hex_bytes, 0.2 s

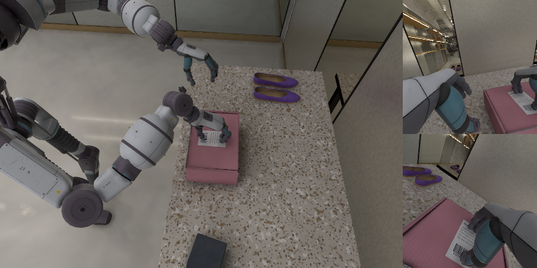R 42 974 650, 3 100 0, 100 -3 -9, 61, tips 21 17 153, 29 99 154, 6 98 154. L 4 891 888, 23 88 -42, -97 24 -4, 66, tips 21 -15 153, 30 -101 155, 6 -101 154. Base. Camera 1107, 0 83 56, 100 0 0

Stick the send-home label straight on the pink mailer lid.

7B27F97087F28268097F98008008008067F4800800800800800800800800800800727800800800800800800800800800800800800
